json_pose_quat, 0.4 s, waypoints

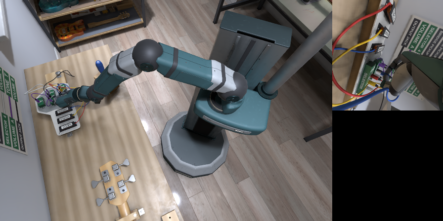R 263 -742 891, -34 -86 -38, 93 -37 2, 0, tips 18 34 107, 19 53 110, 7 45 62. Base. Camera 521 -112 1712, -41 -12 -90, -36 93 3
{"arm": {"position": [0.263, -0.742, 0.891], "rotation": [0.317, 0.691, 0.462, -0.457], "gripper": 0.000, "thumb": [0.018, 0.034, 0.107], "index": [0.019, 0.053, 0.110], "middle": [0.007, 0.045, 0.062]}, "base": [0.000, 0.000, 0.000]}

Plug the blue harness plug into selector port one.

{"arm": {"position": [0.264, -0.742, 0.885], "rotation": [0.323, 0.700, 0.452, -0.449], "thumb": [0.018, 0.043, 0.102], "index": [0.022, 0.040, 0.102]}}
